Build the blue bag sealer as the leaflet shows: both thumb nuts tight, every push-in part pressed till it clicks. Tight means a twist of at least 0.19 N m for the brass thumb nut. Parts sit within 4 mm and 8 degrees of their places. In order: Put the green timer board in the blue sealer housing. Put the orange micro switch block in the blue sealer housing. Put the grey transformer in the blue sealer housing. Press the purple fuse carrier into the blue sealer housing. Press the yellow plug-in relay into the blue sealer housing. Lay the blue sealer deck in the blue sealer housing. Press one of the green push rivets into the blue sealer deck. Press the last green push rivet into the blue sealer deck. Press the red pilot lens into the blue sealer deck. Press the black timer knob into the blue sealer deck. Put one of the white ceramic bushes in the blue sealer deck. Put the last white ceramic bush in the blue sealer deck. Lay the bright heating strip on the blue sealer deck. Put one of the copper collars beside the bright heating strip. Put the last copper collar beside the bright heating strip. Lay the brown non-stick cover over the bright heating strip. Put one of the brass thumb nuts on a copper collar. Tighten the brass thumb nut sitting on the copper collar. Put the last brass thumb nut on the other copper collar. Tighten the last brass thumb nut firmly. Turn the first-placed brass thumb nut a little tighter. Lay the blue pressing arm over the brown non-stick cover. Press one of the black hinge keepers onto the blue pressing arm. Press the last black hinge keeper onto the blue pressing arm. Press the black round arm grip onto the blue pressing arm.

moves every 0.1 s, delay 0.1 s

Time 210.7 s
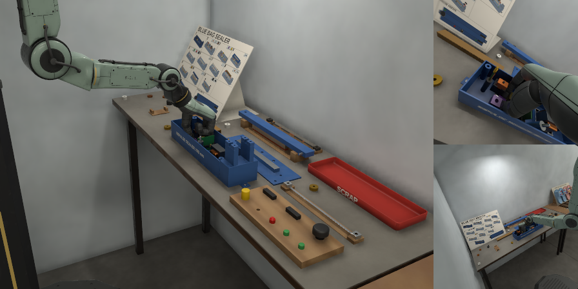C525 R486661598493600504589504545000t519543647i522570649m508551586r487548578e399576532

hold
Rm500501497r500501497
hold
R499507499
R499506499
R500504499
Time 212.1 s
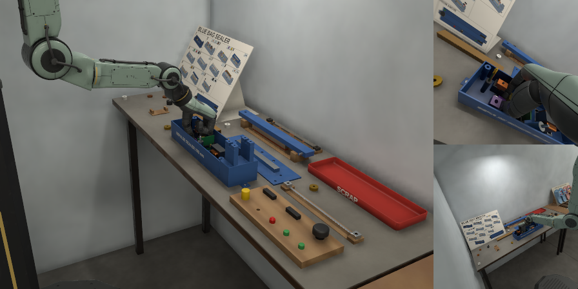C525 R486660598492600504589505545000t519542648i522569650m508553581r486550572e398576531

R500497499
R500498500
R500498500
R500497500m500500499r500500499
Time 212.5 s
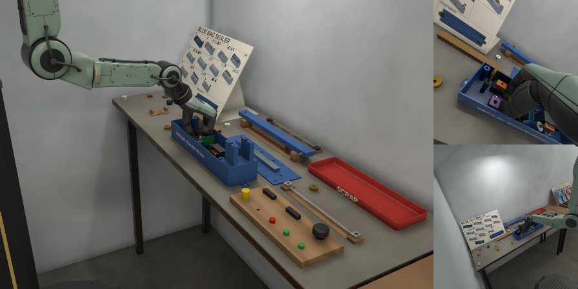C525 R486659598492600504589505545000t519542648i522569650m508553581r486550572e398576531

R500497500t501503500i500498499
hold
hold
hold
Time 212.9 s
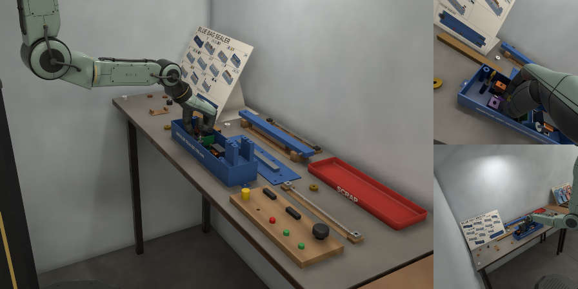C525 R486658598492600504589505545000t519542648i522569649m508553580r486550571e398576531

Ri500497499
Rt501504499
hold
Rm500500499
Ri500496499r500500499
R500499500t501504499r500501499
R500495500t501505499i501496499m500500499
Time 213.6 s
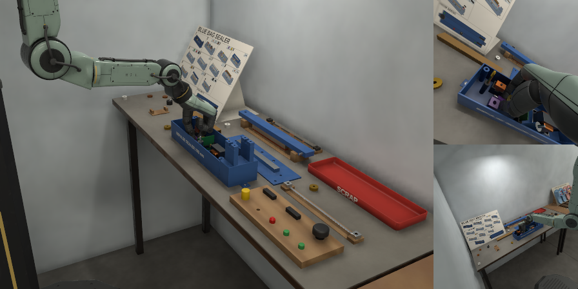C525 R486658598492600504589505545000t519543648i522569649m508553580r486550571e398576531

R500491500r500501499
R500489500
R500489500i500495499
R500487500
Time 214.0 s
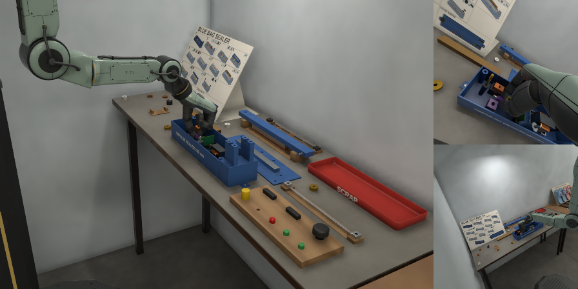C525 R486655598492600504589505545000t519543648i522569649m508553579r486551570e397576531

R500484500
R501480501t501506498r500499500
R503478503500501500500
R510483511500503500500r500499501
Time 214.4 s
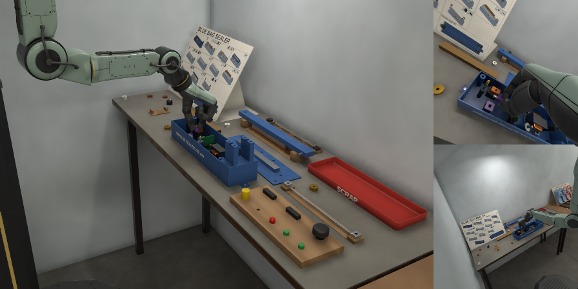C525 R486647598492600504589505545000t519543648i522569650m508553579r486551570e396576530

R517490520500505500500m500500501
R520495526500507501500t501505499i501494498
R518497527499509501500
R508498525499512500500m500500501r500500501
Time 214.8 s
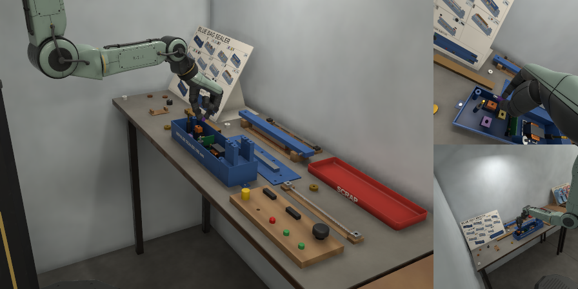C525 R492642606492600505592505538000t519544648i522569650m508553579r486550570e403576535

R497499522500515499500
R490500521501518499500i501495499m500500501
R488500520500518500500
R488500521500518500500
